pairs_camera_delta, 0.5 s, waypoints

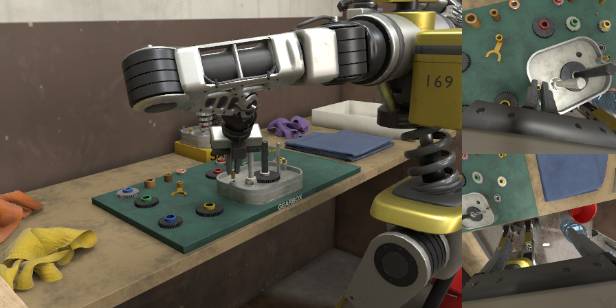R 366 -276 1213, 3 96 28, 72 -22 66, 110. L 5 34 1051, -6 69 72, 98 -8 16, 9. Base. Camera 1228, -3 -96 -28

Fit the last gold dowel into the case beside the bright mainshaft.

R: position x=+0 y=+0 z=+0 | L: position x=+0 y=+9 z=+1 rotation rx=+0.0 ry=-0.1 rz=+0.0 grip=-9 | base forward=+0 left=+0 turn_left=+0.0
